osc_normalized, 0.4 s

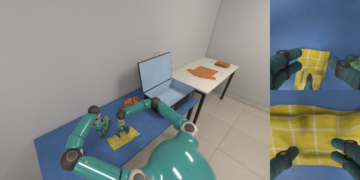R 518 14 54, 0 -1 -100, -6 -100 1, 50, tips 0 -34 146, 12 33 147, -12 33 147. L 534 202 203, 0 0 -100, 100 -1 0, 40, tips 0 29 146, 12 -28 147, -12 -28 146. Base. Camera -111 397 1011, 63 -53 -56, -65 -76 -1

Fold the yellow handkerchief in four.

[-0.004, -0.004, -0.215, -0.001, 0.004, 0.016, 0.20, 0.000, 0.000, 0.000, 0.000, 0.000, 0.000, 0.000, 0.000, 0.000, 0.000, 0.000, 0.000, 0.000, 0.000, 0.000, 0.37, 0.000, 0.000, 0.000, 0.000, 0.000, 0.000, 0.000, 0.000, 0.000, 0.000, 0.000, 0.000]
